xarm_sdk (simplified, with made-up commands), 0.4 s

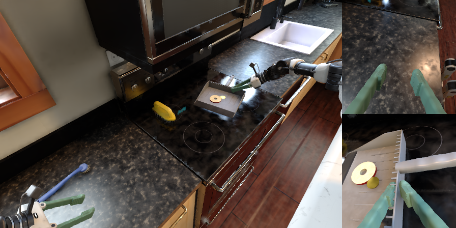R 643 -690 38, 71 40 -59, 39 -91 -14, 2. L 580 296 153, 3 -74 -67, -100 -3 0, 46. Camera 197 243 759, 54 -49 -68, -70 -71 -5
right.set_servo_cartesian([642.6, -690.5, 38.5, -166.3, -52.9, 12.3])
right.set_gripper_position(15)
left.set_servo_cartesian([579.8, 295.6, 152.9, -180.0, -47.8, -88.1])
left.set_gripper_position(315)

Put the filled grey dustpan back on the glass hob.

right.set_servo_cartesian([643.1, -690.9, 35.9, -166.9, -53.2, 12.1])
right.set_gripper_position(0)
left.set_servo_cartesian([578.7, 295.6, 153.5, -179.9, -47.8, -88.1])
